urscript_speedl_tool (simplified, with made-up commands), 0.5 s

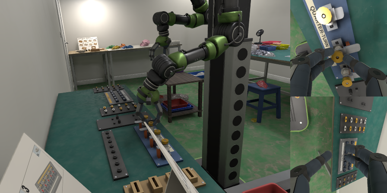R 52 201 1297, -42 88 -22, -78 -48 -40, 26, tips 0 -22 145, 12 21 147, -12 21 147. L -1 380 816, 3 100 0, -100 3 8, 16, tips 0 17 145, 12 -17 147, -12 -16 146. Base. Camera 450, -2 31 95, 100 6 0

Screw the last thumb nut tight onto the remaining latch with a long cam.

right: speedl(in_tool([0.000, 0.001, 0.000, 0.00, 0.00, 0.00]), a=5)
right: rq_move(203)
right: set_thumb([0.000, 0.000, 0.000])
right: set_index([0.000, 0.000, 0.000])
right: set_middle([0.000, 0.000, 0.000])
left: speedl(in_tool([-0.003, -0.001, 0.001, -0.01, 0.04, 1.94]), a=5)
left: rq_move(252)
left: set_thumb([0.000, 0.000, 0.000])
left: set_index([0.000, 0.000, 0.000])
left: set_middle([0.000, 0.000, 0.000])
set_base([0.000, 0.000, 0.000])
